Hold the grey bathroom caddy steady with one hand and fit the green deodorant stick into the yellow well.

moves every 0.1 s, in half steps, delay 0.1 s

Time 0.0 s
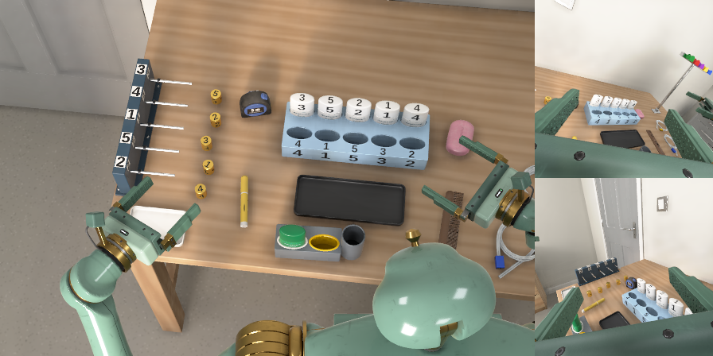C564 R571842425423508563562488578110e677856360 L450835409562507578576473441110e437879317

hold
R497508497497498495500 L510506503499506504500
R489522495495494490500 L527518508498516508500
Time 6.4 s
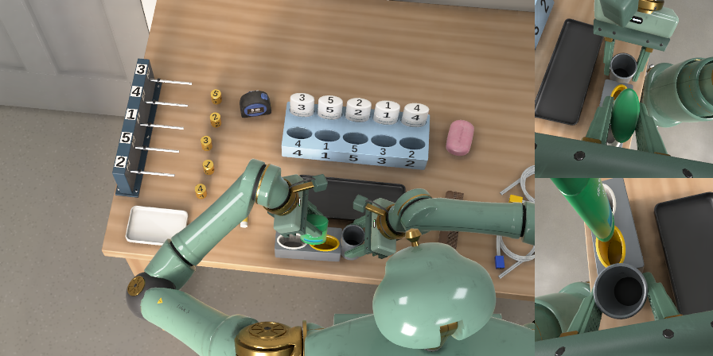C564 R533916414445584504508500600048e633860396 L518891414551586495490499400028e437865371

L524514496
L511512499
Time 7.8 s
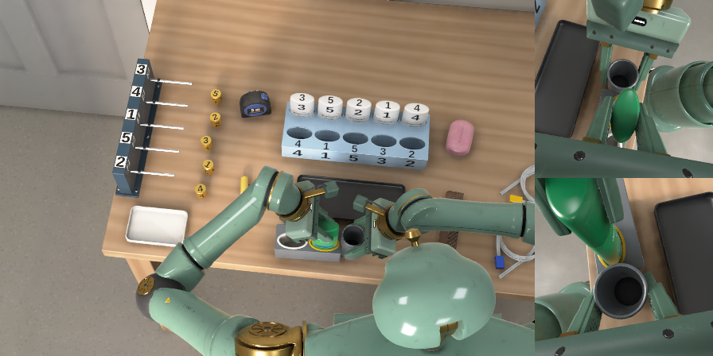C564 R533916414445584504508500600048e633860396 L522898414552586494490499400028e441869371

L500532500
L498526499
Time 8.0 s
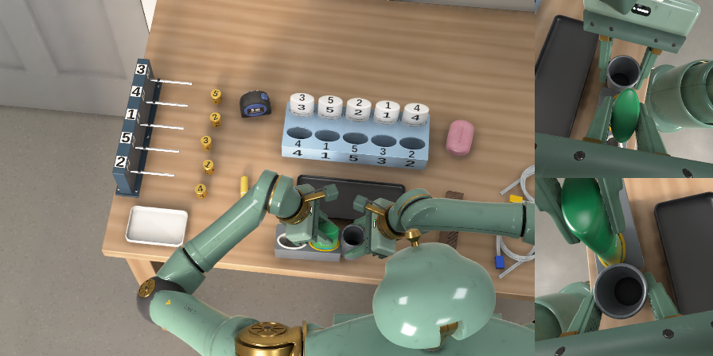C564 R533916414445584504508500600048e633860396 L522902414552585494490499400028e441870370

L499520498
L499514498
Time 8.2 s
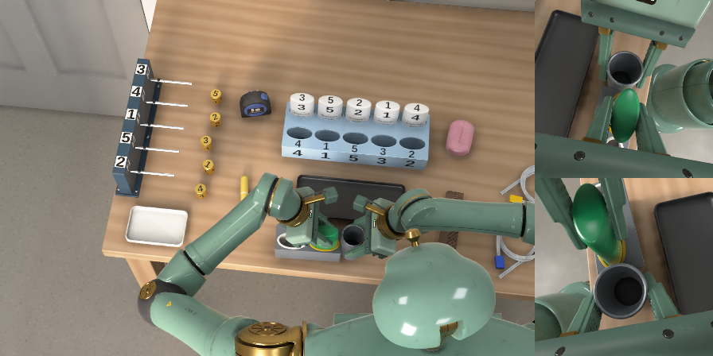C564 R533916414445584504508500600048e633860396 L522905414552585494490499400028e441871369

L500508500
L500504500
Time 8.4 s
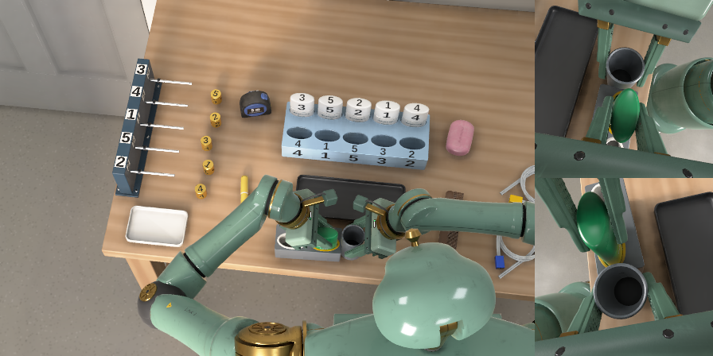C564 R533916414445584504508500600048e633860396 L522907414552585494490499400028e441872369

L500504500
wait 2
L500504500500500500533
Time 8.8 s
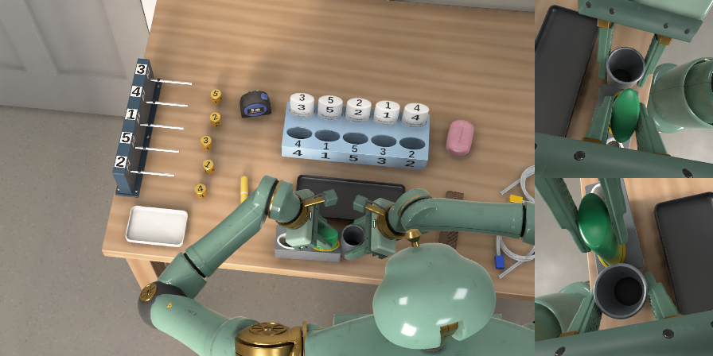C564 R533916414445584504508500600048e633860396 L522907414551586494490499400028e441872369

R500500500500500500537
L498500499
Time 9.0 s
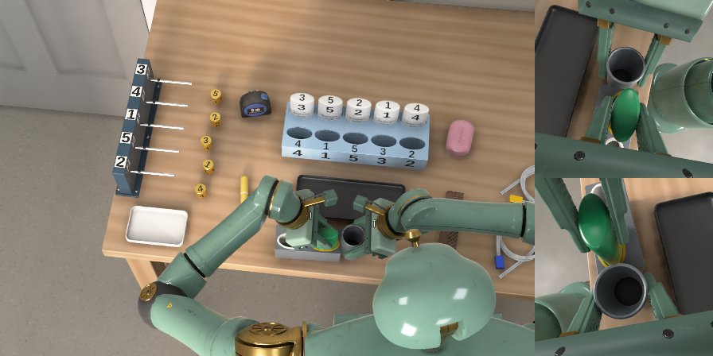C564 R533916414445584504508500600048e633860396 L522907414551586494490499400045e441872369

R500498500 L496492499
R501494498 L487480501
